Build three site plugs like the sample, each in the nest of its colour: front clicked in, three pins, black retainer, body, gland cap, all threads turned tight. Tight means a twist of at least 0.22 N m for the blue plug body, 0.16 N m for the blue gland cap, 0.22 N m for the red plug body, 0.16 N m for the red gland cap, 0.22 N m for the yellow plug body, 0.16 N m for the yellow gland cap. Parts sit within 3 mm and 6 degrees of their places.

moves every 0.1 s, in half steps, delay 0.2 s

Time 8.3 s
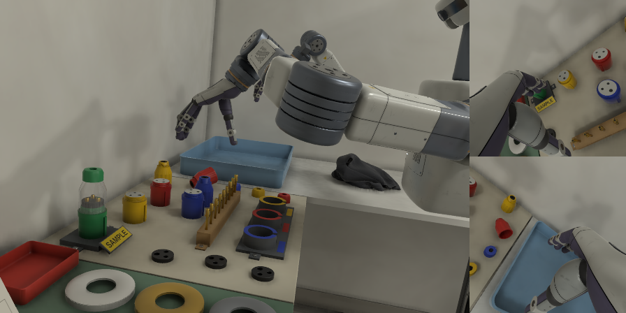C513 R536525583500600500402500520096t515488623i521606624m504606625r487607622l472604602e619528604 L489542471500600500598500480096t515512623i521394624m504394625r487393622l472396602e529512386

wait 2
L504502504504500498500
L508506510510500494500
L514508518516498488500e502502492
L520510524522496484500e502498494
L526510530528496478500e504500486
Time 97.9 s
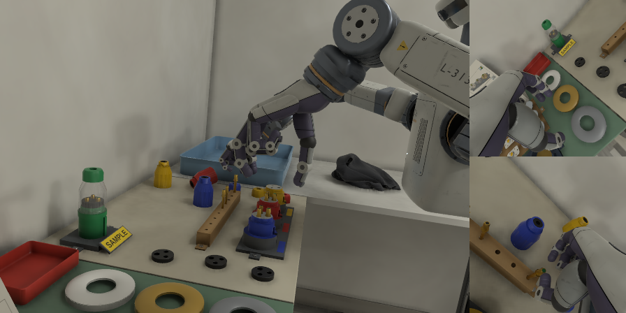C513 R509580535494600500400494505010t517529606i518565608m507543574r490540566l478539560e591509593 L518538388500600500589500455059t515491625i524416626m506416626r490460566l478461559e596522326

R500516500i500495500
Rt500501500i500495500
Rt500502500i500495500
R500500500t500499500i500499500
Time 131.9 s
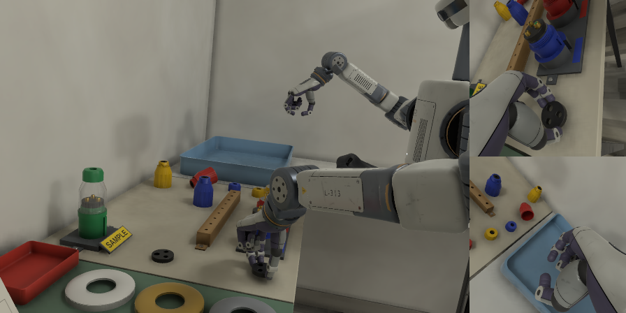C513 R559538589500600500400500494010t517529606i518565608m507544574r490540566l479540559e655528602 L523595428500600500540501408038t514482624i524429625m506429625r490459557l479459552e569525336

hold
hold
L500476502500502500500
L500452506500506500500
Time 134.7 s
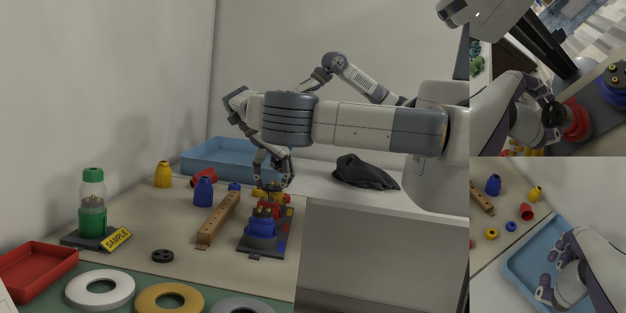C513 R559538589500600500400500494010t517529606i518565608m507544574r490540566l479540559e655528602 L531572491501600500404501529038t515482624i524429625m506429625r490457556l478458551e527522425

L500504500
L500506498502502500500
L500510498
L500510500500502500500
L502512500
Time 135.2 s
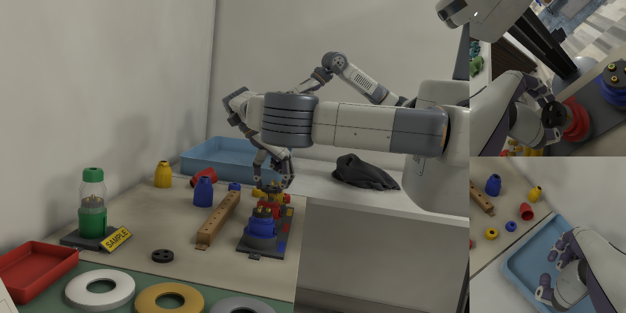C513 R559538589500600500400500494010t517529606i518565608m507544574r490540566l479540559e655528602 L530573491501600501404501529038t515482624i524429625m506429625r490457556l478458551e527523424

L502510500
L500508500
hold
hold
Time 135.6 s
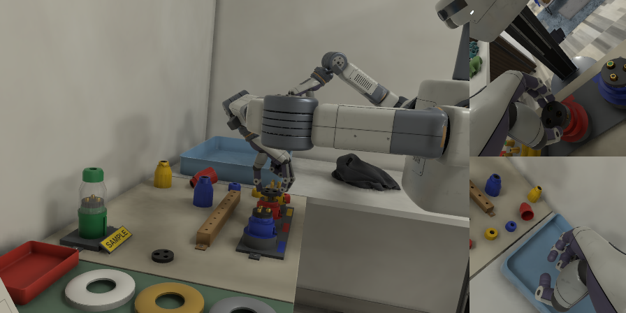C513 R559538589500600500400500494010t517529606i518565608m507544574r490540566l479540559e655528602 L531575491501600501405501530038t515482624i524429625m506429625r490457556l478458551e527524424

hold
L500504500
L500510500
L500514500
L500512500
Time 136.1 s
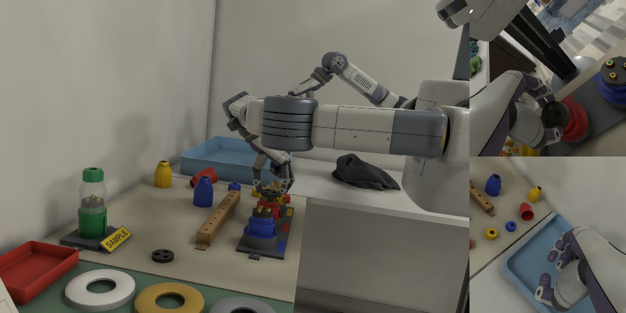C513 R559538589500600500400500494010t517529606i518565608m507544574r490540566l479540559e655528602 L531576491501600501405501530038t515482624i524429625m506429625r490457556l478458551e527524424

L500508500
hold
hold
hold
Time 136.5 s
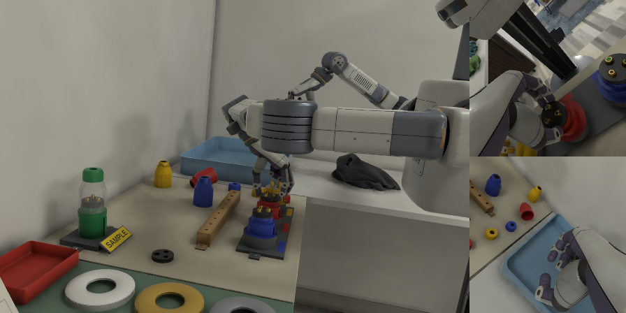C513 R559538589500600500400500494010t517529606i518565608m507544574r490540566l479540559e655528602 L531578491501600501405501530038t515482624i524429625m506429625r490457556l478458551e527526424

Lt501488498i499506499m500505499
Lt501500500i500501500m500501500
Lt500502500i500498500m500498500
Lt500504500i500496500m500496500
Lt500508500i500489500m500489500r500501502l500501501
Lm500490500r500503503l501503503
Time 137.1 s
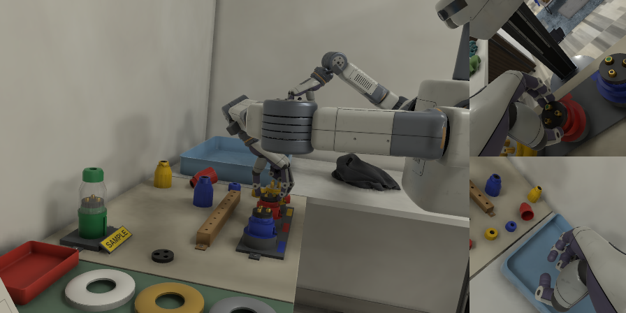C513 R559538589500600500400500494010t517529606i518565608m507544574r490540566l479540559e655528602 L531578491501600501405501530041t516484624i524427626m506428625r490457556l478458551e527526424

Lt500503500i500494500r500502506l501502505
Lt500499500m500498500r500501504
Lr500500503l500500502
Lr500500502l500499503
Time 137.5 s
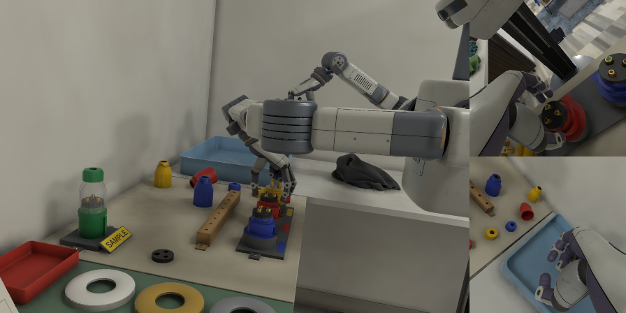C513 R559538589500600500400500494010t517529606i518565608m507544574r490540566l479540559e655528602 L531578491501600501404501530058t515491624i524417626m506418625r490460559l479461554e527526424

Lr500500502
L500498500r500500502l500500503
L500488500r500500502
L500470500r500500502e498478502
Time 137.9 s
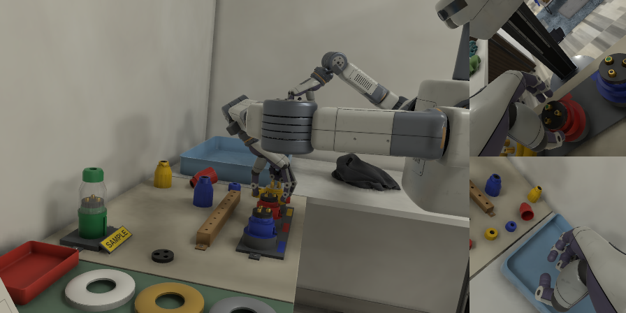C513 R559538589500600500400500494010t517529606i518565608m507544574r490540566l479540559e655528602 L531578491501600501404501530056t515489624i524417626m506418625r490460563l478460558e527526424

Re500496500 L498460498500494500500t500503500i499497500m500497500r500500502
L492464492500482500500
L482476484500462500500
L470490472500440500500
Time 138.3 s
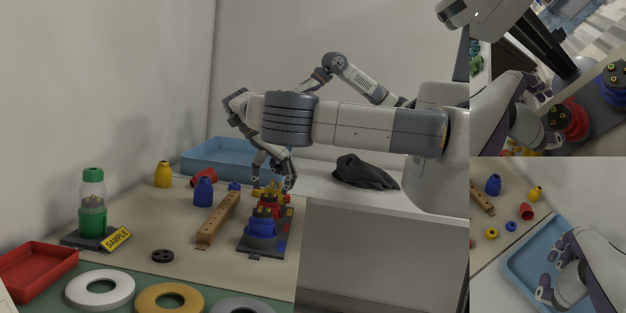C513 R559538589500600500400500494010t517529606i518565608m507544574r490540566l479540559e655528602 L530572491501600501404501527059t515490624i524416626m506416625r490460566l478461559e527522424

L462496466502426500500
L460500464502418500500e499502400
L462504464500416498500e505500402
L462506464500418498500e511498404
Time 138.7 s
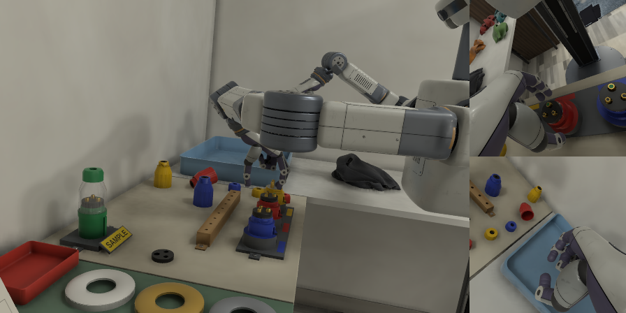C513 R559538589500600500400500494010t517529606i518565608m507544574r490540566l479540559e655527602 L524570485500600501401501484062t515492624i523414626m506415625r490460566l478461559e525522411

L462508464500418500500
L460510464500418502500
L460510464500418500500
L462510466502418500500e529492418
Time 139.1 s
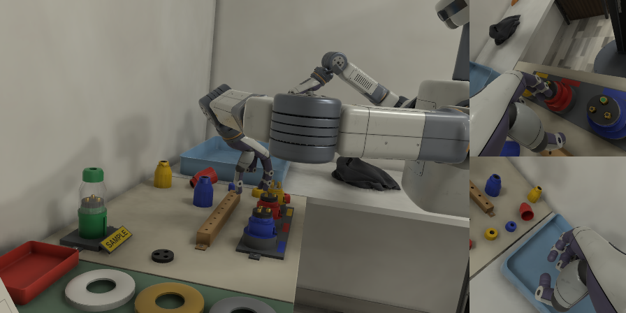C513 R559538589500600500400500494010t517529606i518565608m507544574r490540566l479540559e655527602 L516572478500600501427501432062t515492624i523414626m506415625r490460566l478461559e527522392

L462510466502418500500e531482424
L460512464500416500500e531474434
L460512464500418500500e528472446
L462512466500418500500
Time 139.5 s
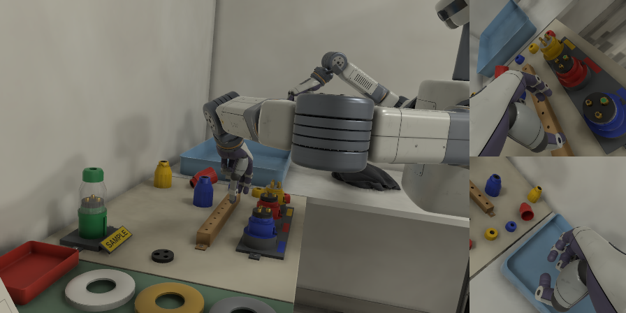C513 R559538589500600500400500494010t517529606i518565608m507544574r490540566l479540559e655527602 L509574471499600501469501405062t515492624i523414626m506415625r490460566l478461559e533520375

L462512466500416500500
L462512466500416500500
L460512466500418500500
L460514466502418500500
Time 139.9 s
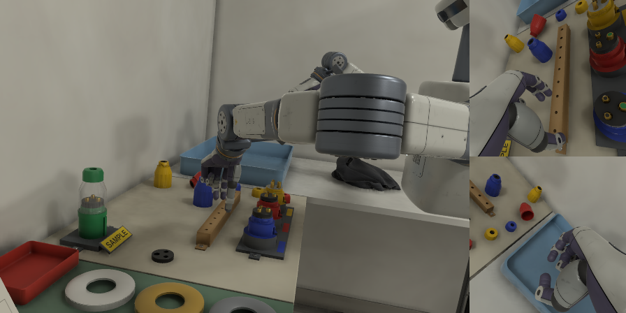C513 R559538589500600500400500494010t517529606i518565608m507544574r490540566l479540559e655528602 L501576464499600501527501404062t515492624i523414626m506415625r490460566l478461559e538514366

L460514466502416500500
L460514464500416500500
L458512466500416500500e486502522
L458514466500414500500
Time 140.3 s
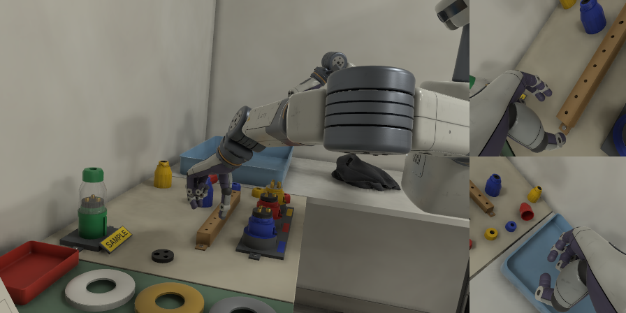C513 R559538589500600500400500494010t517529606i518565608m507544574r490540566l479540559e655528602 L493579456499600501580501439062t515492624i523414626m506415625r490460566l478461559e540512364

L460514466500416500500
L460516464500416500500
L460516466498416500500e474506552
L462518466498416498500e474504556
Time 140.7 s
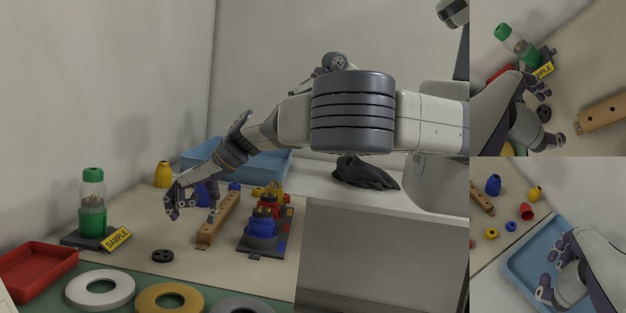C513 R559538589500600500400500494010t517529606i518565608m507544574r490540566l479540559e655527602 L484582449499600501600501494062t515492624i523414626m506415625r490460566l478461559e537514368

L462518466500418500500
L462520466500420500500
L468522470500430500500
L476520480500450500500
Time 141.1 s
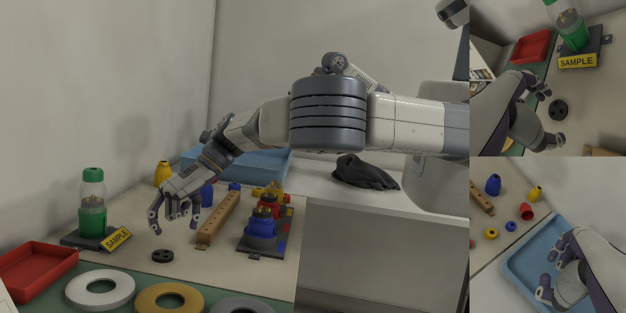C513 R559538589500600500400500494010t517529606i518565608m507544574r490540566l479540559e655527602 L476585441499600501587501550062t515492624i523414626m506415625r490460566l478461559e532516378

L488516488498470500500
L496508496
hold
L500500500500500500500
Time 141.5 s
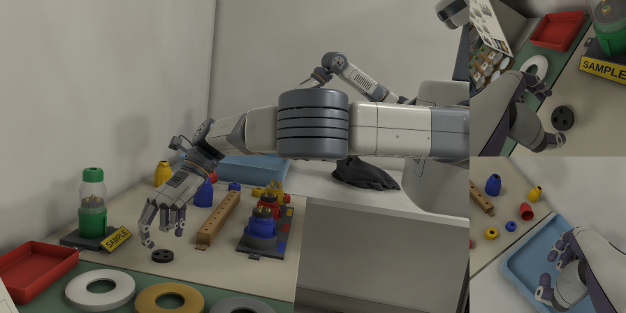C513 R559538589500600500400500494010t517529606i518565608m507544574r490540566l479540559e655527602 L472589437499600500566501575062t515492624i523414626m506415625r490460566l478461559e529520386

hold
L498502500t500495500i500504500m500505500e500492502
L498518500
L498536500i500504500
L500544500t500497500i500501500
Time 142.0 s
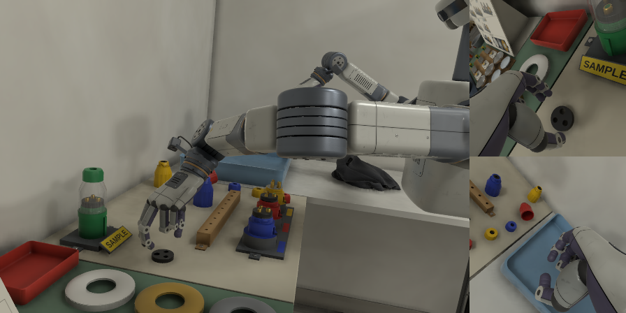C513 R559538589500600500400500494010t517529606i518565608m507544574r490540566l479540559e655527602 L472590437499600500566501575058t515490624i523416626m506417625r490460566l478461559e529520386

L500536500t500491499i500504499m500504499r500500498l501500499
L500522500t500496500i500505500m500505500r500499500l501500501
L500510500t500496500m500505500r500500501
Lt499497500i500505500m500504500r500500501l500500501
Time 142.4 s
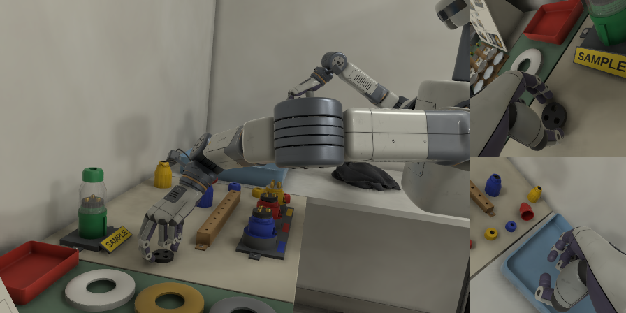C513 R559538589500600500400500494010t517529606i518565608m507544574r490540566l479540559e655527602 L472597437500600500566501575047t515483624i523420625m506421625r490460565l479461559e528524387

Li500505500m500505500
Lt500501500i500505500m501500500
Lt500499500i500501500m500501500
Lt501490498i500503499m500504498r500500498l500500499
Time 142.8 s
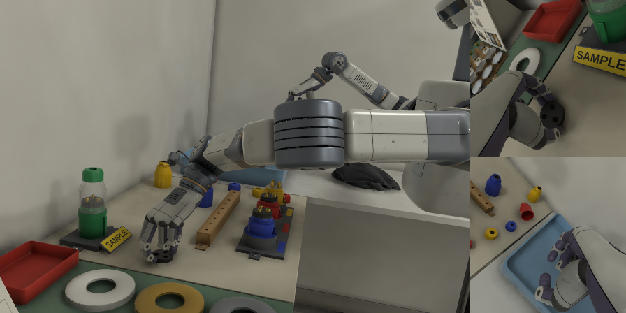C513 R559538589500600500400500494010t517529606i518565608m507544574r490540566l479540559e655527602 L472598438499600500566501575041t515482624i523426625m506425625r490460566l479461560e528524388

Lt501481496i500507498m499508497r500500497l500500497
Lt502477495i499509498m500510497l501500497
Lt501479496r500500497
Lt501479495i499510498m500511497r500500497l501499498
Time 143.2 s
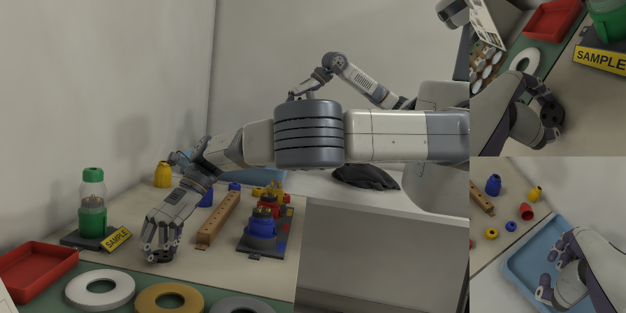C513 R559538589500600500400500494010t517529606i518565608m507544574r490540566l479540559e655527602 L472598438499600500566501575039t515480624i524426625m506426625r490460564l479461558e528524388

Ll501500498
Lr500500497l500500498
Lr500500497l500500498
hold
Lr500499497l500499498
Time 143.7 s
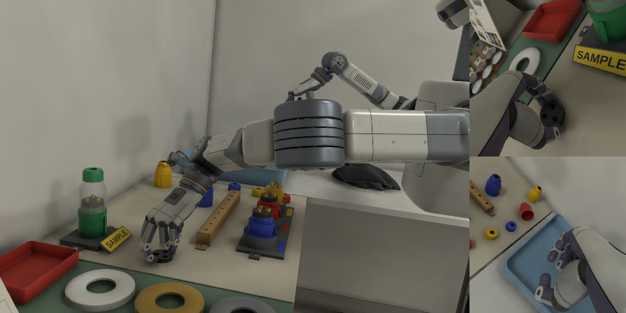C513 R559538589500600500400500494010t517529606i518565608m507544574r490540566l479540559e655527602 L472598438499600500566501575038t516480624i524427625m506426625r490460560l479460555e528524388

hold
hold
L500488498r499499499l500499499
L500476498
L500470500
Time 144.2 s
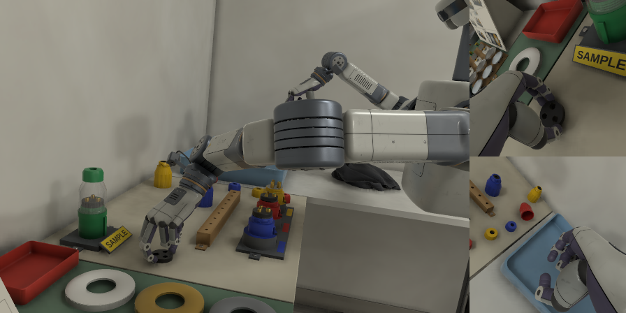C513 R559538589500600500400500494010t517529606i518565608m507544574r490540566l479540559e655527602 L472598437499600500566501575038t516479624i524427625m506426625r490459557l479459552e528524388

L500476502r500498499l500499499
L500486502
hold
hold
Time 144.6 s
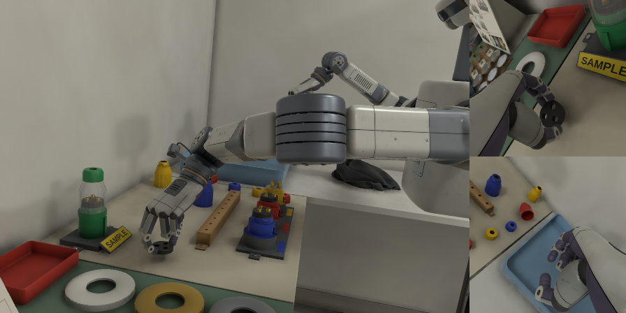C513 R559538589500600500400500494010t517529606i518565608m507544574r490540566l479540559e655527602 L472593437499600500566501575038t516479624i524427625m506426625r490458556l478458551e529522387

hold
L502476502500504500500
L506452508500510500500e504472488
L518430522500528500500e506456484
L530424538500546498500e510454476
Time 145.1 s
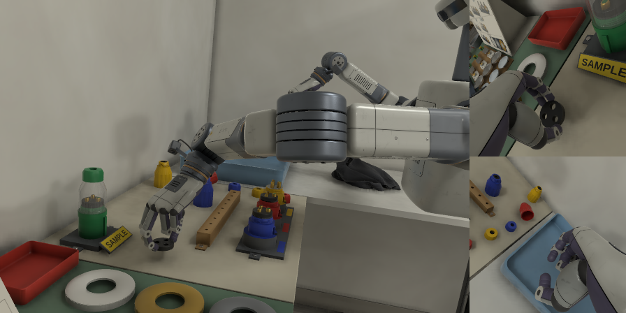C513 R559538589500600500400500494010t517529606i518565608m507544574r490540566l479540559e655527602 L472590438499600500568501574038t516479624i524427625m506426625r490457556l478458551e529521386

L542432550500564498500e514460468
L547446560500574500500e514466470
L551462564500580500500e514476470
L551472564502580500500e512488474
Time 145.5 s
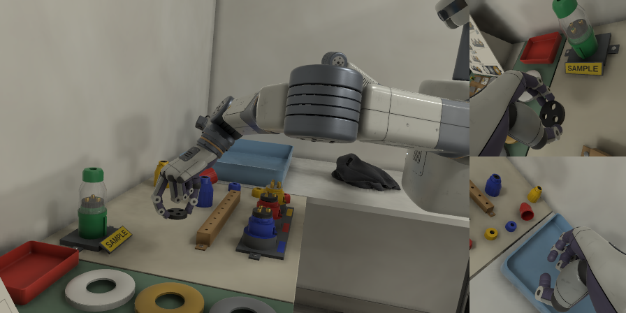C513 R559538589500600500400500494010t517529606i518565608m507544574r490540566l479540559e655527602 L479576446500600500589500546038t516479624i524427625m506426625r490457556l478458551e531513382

L551480564502580500500e510494478
L549486564502580500500e508496484
L549490564500580500500e506498486
L551494564500582500500e504498492
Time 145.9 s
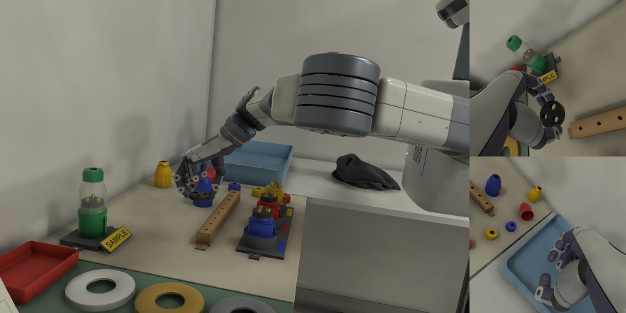C513 R559538589500600500400500494010t517529606i518565608m507544574r490540566l479540559e655527602 L489570459499600500600501491038t516479624i524427625m506426625r490457556l478458551e533509376

L551496564500580500500
L549498564502580498500i498511498m500510498
L549500564502580498500
L549502564502580498500
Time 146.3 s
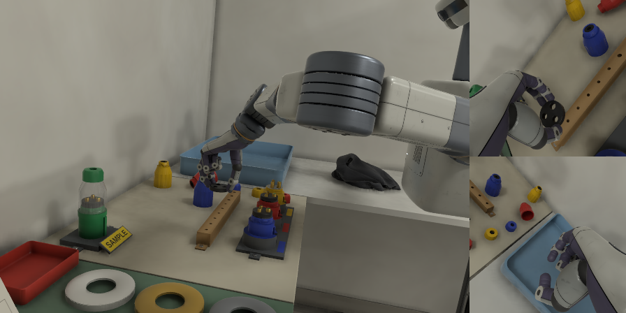C513 R559538589500600500400500494010t517529606i518565608m507544574r490540566l479540559e655527602 L500569472499600500579501439038t516479624i524427625m506426625r490457556l478458551e534509375

L551502566500580500500
L549500566500580500500
L549500564500580500500
L549500564502582500500e479534562
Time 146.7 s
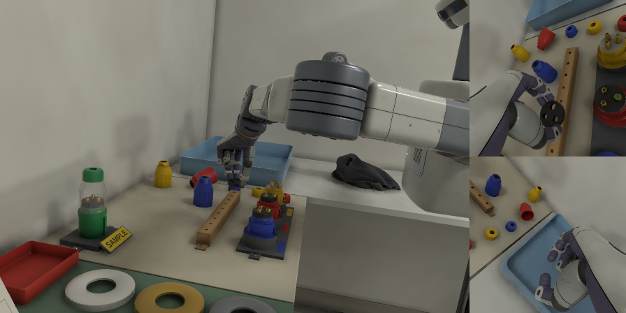C513 R559538589500600500400500494010t517529606i518565608m507544574r490540566l479540559e655527602 L510569486500600500534500406038t515479624i523426625m506426625r490457556l478458551e531511380

L551502564502582500500e481532572
Re500498500 L551502564502582500500
L551502564500580500500
L549500564500580500500
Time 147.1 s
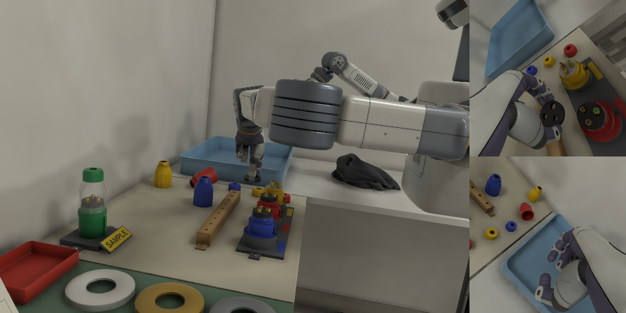C513 R559538589500600500400500494010t517529606i518565608m507544574r490540566l479540559e655528602 L520569499500600501478501403038t515479624i523426625m506426625r490457556l478458551e527517393

L551504564500580500500
L547504562502576500500
L542506552502564500500
L532506540500550502500
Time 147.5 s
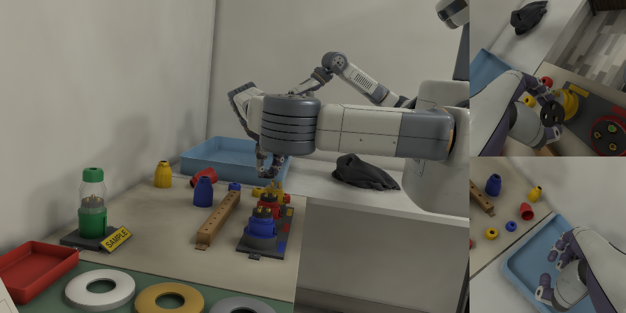C513 R559538589500600500400500494010t517529606i518565608m507544574r490540566l479540559e655527602 L531569512501600501429501429038t515479624i523426625m506426625r490457556l478458551e526524415

L520510524500530502500
L508514510500514500500
L502512502500504500500
hold
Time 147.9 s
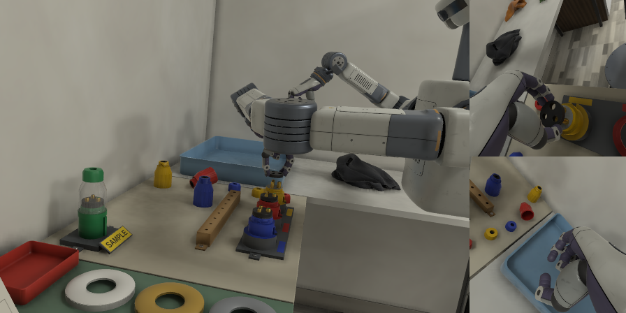C513 R559538589500600500400500494010t517529606i518565608m507544574r490540566l479540559e655527602 L536571519501600501411501454038t515479624i523426625m506426625r490457556l478458551e528526432

hold
L500500500
hold
L498502500500502500500e500492502
L500506500500504500500
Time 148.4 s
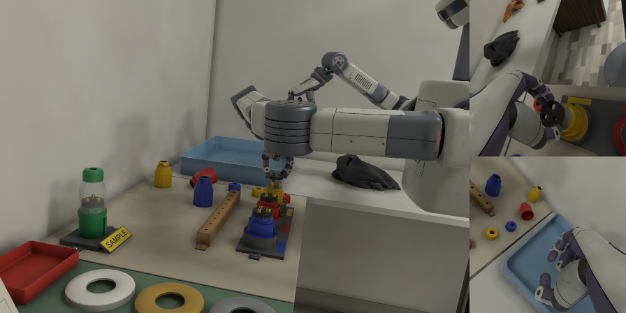C513 R559538589500600500400500494010t517529606i518565608m507544574r490540566l479540559e655527602 L537572520501600501411501455038t515479624i523426625m506426625r490457556l478458551e529527432

L502508500
L502512500500502500500
L500512500
L500514500
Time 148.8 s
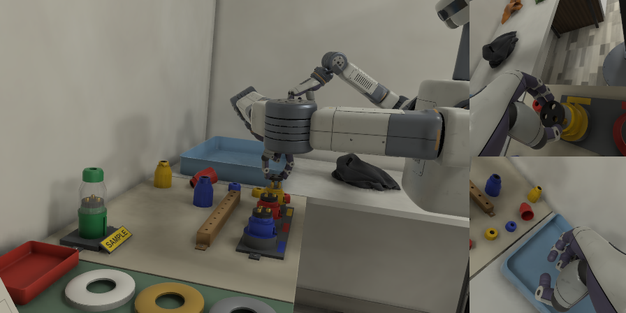C513 R559538589500600500400500494010t517529606i518565608m507544574r490540566l479540559e655527602 L537573520501600501410501456038t515479624i523426625m506426625r490457556l478458551e529527433

L500512500
hold
hold
hold
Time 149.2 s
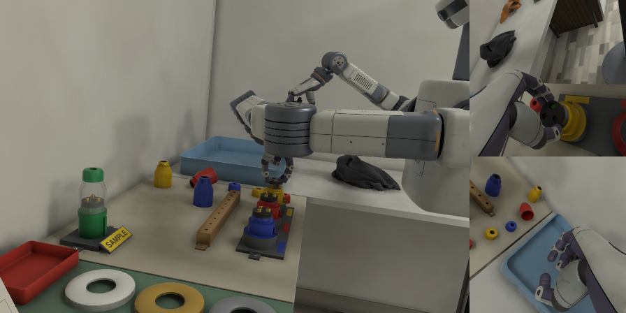C513 R559538589500600500400500494010t517529606i518565608m507544574r490540566l479540559e655527602 L537576520501600501410501457038t515479624i523426625m506426625r490457556l478458551e529528433

L500506500
L500510500
L500514498
L500512500
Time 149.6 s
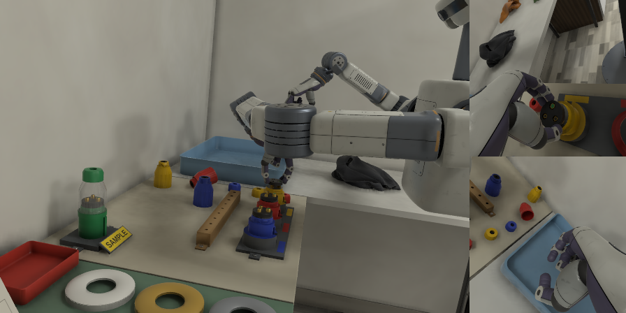C513 R559538589500600500400500494010t517529606i518565608m507544574r490540566l479540559e655527602 L537577520501600501410501457038t515479624i523426625m506426625r490457556l478458551e529529433

L500508500
hold
hold
hold
Rt500498503i499503505m500500503
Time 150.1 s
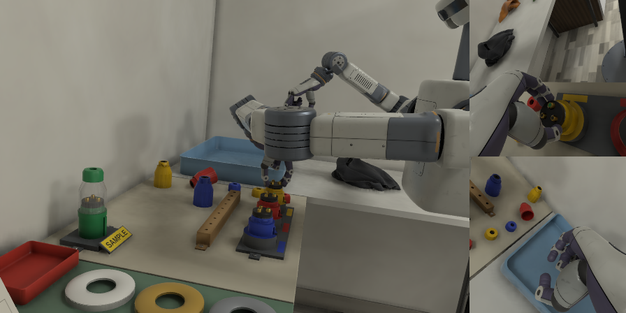C513 R559538589500600500400500494010t517529606i518565608m507544574r490540566l479540559e655527602 L537578519501600501410501457038t515479624i523427625m506426625r490457556l478458551e529530433

Rt501489512i499514514m499503518
Rt502474518i500529517m498518539
Rt500465513i505535510m499550546
Rt498470505i505526502m500554533
Rt496483499i506512499m502540512
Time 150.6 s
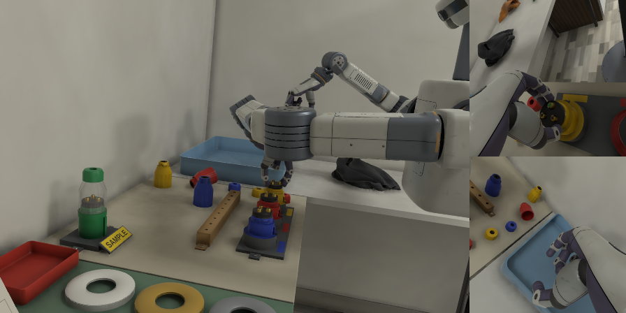C513 R559538589500600500400500494030t519518618i516580622m505546593r490540566l479540559e655527602 L537578519501600501410501457038t515479624i523427625m506426625r490457556l478458551e529530433

Rt497493499m501522501
Ri502501500m501510499
hold
Rt500503501i500497501m500497500 Lt500483496i498509498m500509497
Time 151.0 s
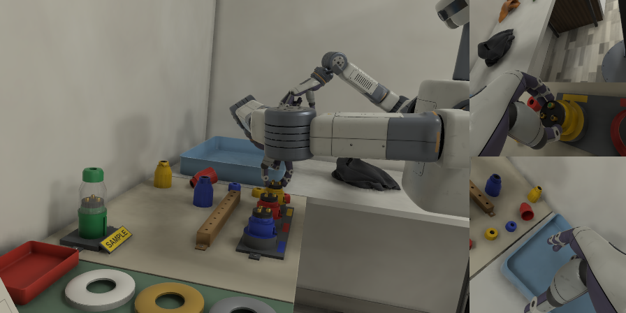C513 R559538589500600500400500494096t515488623i523606624m506603626r490540566l479540559e655527602 L537578519501600501410501457038t515479624i523427625m506426625r490457556l478458551e529530433

Rt500509501i500488501m500488500 Lt500493499i499504499m500504499
R500498500m500488500 Lt500501500i500499500m500499500
Ri500496500m500495500 Lt500502500i501497500m500497500
R498498500t500504500i500497500m500496500 L500500500t500504500i500495500m500495500
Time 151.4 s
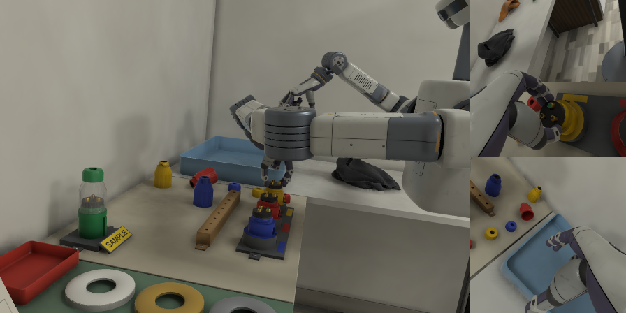C513 R559538589500600500400500494089t515494624i523598626m506598625r490540566l479540559e655527602 L537578519501600501410501457039t515480624i523426625m506426625r490457556l478458551e529530433

R488496496504504500500i500499500m500499500 Lt500508500i500492500m500492500r500502504l501502502
R474494490506510502500t500506501i500495500m500496500r500500499l500500499 L500498500i500494500m500494500r500501503l500501502
R450502478512518504500t500502500i500501500m500499500r500500501l500500501 L498482500t500504500m500497500r500502507l500501504
R428516467518526506500t500506500i500499500m500497500r500500499l500499500 L498464498t500503500i500498500m500498500l500501503
